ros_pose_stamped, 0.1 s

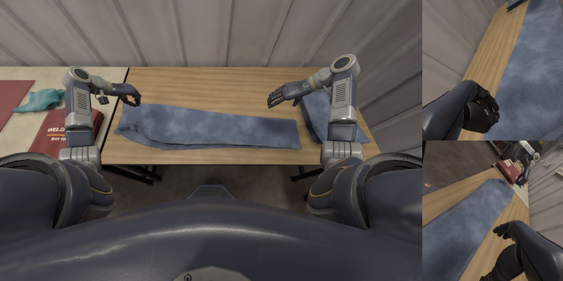R 521 -338 993, 15 0 -99, -3 100 -1, 96, tips 15 -12 123, 21 106 124, 4 106 126, -13 107 122, -28 104 102. L 553 384 958, -1 2 -100, -64 77 2, 0, tips 15 -41 123, 21 -54 124, 4 -55 125, -13 -59 122, -28 -60 109. Base. Head 0 66. Camera 94 0 1537, 41 0 -91, 0 -100 0
right_pose: {position: {x: 0.5214, y: -0.3382, z: 0.9928}, orientation: {x: -0.017, y: 0.997, z: -0.002, w: 0.075}}
right_gripper: {position: 0.0960}
right_thumb: {thumb_x: 0.0155, thumb_y: -0.0123, thumb_z: 0.1229}
right_index: {index_x: 0.0208, index_y: 0.1062, index_z: 0.1240}
right_middle: {middle_x: 0.0044, middle_y: 0.1063, middle_z: 0.1256}
right_ring: {ring_x: -0.0128, ring_y: 0.1072, ring_z: 0.1218}
right_little: {little_x: -0.0280, little_y: 0.1043, little_z: 0.1023}
left_pose: {position: {x: 0.5527, y: 0.3839, z: 0.9577}, orientation: {x: 0.340, y: -0.940, z: -0.011, w: 0.001}}
left_gripper: {position: 0.0000}
left_thumb: {thumb_x: 0.0153, thumb_y: -0.0410, thumb_z: 0.1228}
left_index: {index_x: 0.0208, index_y: -0.0541, index_z: 0.1244}
left_middle: {middle_x: 0.0040, middle_y: -0.0554, middle_z: 0.1247}
left_ring: {ring_x: -0.0129, ring_y: -0.0586, ring_z: 0.1215}
left_little: {little_x: -0.0275, little_y: -0.0602, little_z: 0.1092}
base: {forward: 0.0000, left: 0.0000, turn_left: 0.000}
head: {pan: 0.001, tilt: 1.150}

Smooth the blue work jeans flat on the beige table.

right_thumb: {thumb_x: 0.0156, thumb_y: -0.0123, thumb_z: 0.1229}
right_index: {index_x: 0.0207, index_y: 0.1053, index_z: 0.1240}
right_middle: {middle_x: 0.0044, middle_y: 0.1062, middle_z: 0.1256}
right_little: {little_x: -0.0279, little_y: 0.1041, little_z: 0.1021}
left_pose: {position: {x: 0.5523, y: 0.3878, z: 0.9507}, orientation: {x: 0.387, y: -0.922, z: -0.012, w: 0.004}}
left_gripper: {position: 0.0062}
left_thumb: {thumb_x: 0.0154, thumb_y: -0.0362, thumb_z: 0.1242}
left_index: {index_x: 0.0209, index_y: -0.0578, index_z: 0.1252}
left_middle: {middle_x: 0.0040, middle_y: -0.0572, middle_z: 0.1254}
left_ring: {ring_x: -0.0129, ring_y: -0.0585, ring_z: 0.1215}
left_little: {little_x: -0.0276, little_y: -0.0602, little_z: 0.1092}
base: {forward: -0.0002, left: 0.0000, turn_left: 0.000}
